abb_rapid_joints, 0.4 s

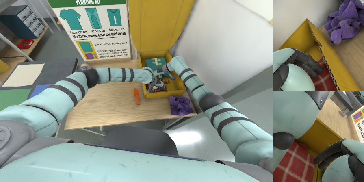R joints 50 20 -31 56 96 -83 -39, 549 -81 836, 0 0 -100, 12 99 0, 36, tips 13 15 104, 17 64 106, 3 64 105. L joints 68 19 -81 75 78 -43 14, 461 -97 834, 0 -1 -100, -35 94 -1, 37, tips 13 -14 104, 18 -64 105, 4 -64 105. Torso joints 299. Base. Head 7 55. Camera 101 8 1411, 50 7 -86, 12 -99 -1
T_ROB_R: MoveAbsJ [50.4,19.8,-31.3,56.1,95.8,-83.1,-38.9], vmax, fine, tool0;
T_ROB_R: g_MoveTo 36.5;
T_ROB_R: Set_thumb [12.9,15.0,104.4];
T_ROB_R: Set_index [17.5,64.3,105.7];
T_ROB_R: Set_middle [3.2,63.9,105.0];
T_ROB_L: MoveAbsJ [68.1,18.7,-80.8,74.6,78.0,-43.1,13.9], vmax, fine, tool0;
T_ROB_L: g_MoveTo 37.1;
T_ROB_L: Set_thumb [12.7,-14.3,104.4];
T_ROB_L: Set_index [17.7,-64.1,105.2];
T_ROB_L: Set_middle [3.6,-63.9,104.8];
Set_torso [298.7];
Set_base [0.0,0.0,0.0];
Set_head [6.7,55.4];

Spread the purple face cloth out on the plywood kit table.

T_ROB_R: MoveAbsJ [52.4,22.7,-31.3,62.7,99.2,-88.5,-31.2], vmax, fine, tool0;
T_ROB_R: g_MoveTo 36.4;
T_ROB_R: Set_thumb [13.1,14.5,104.4];
T_ROB_R: Set_index [17.5,64.0,105.7];
T_ROB_R: Set_middle [3.2,64.0,104.9];
T_ROB_L: MoveAbsJ [71.9,24.3,-79.1,86.6,74.8,-50.1,29.1], vmax, fine, tool0;
T_ROB_L: g_MoveTo 36.7;
T_ROB_L: Set_thumb [12.9,-14.3,104.4];
T_ROB_L: Set_index [17.6,-63.5,104.5];
T_ROB_L: Set_middle [3.6,-64.0,104.8];
Set_base [-0.1,0.1,0.0];
